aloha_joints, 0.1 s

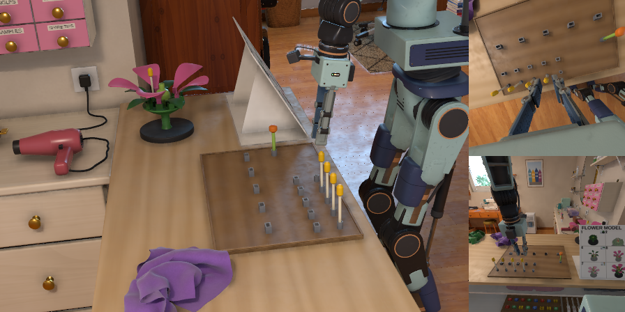R joints -77 42 -32 107 25 32 32, 364 376 937, 16 0 -99, 1 -100 1, 28. Torso joints 438. Base. Camera 650 1708 1527, -6 -90 -42, -99 10 -7
[-1.348, 0.730, -0.556, 1.873, 0.440, 0.566, 0.552, 0.20, 0.438, 0.000, 0.000, 0.000]

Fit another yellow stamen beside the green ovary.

[-1.343, 0.745, -0.538, 1.872, 0.453, 0.547, 0.551, 0.20, 0.438, 0.000, 0.000, 0.000]
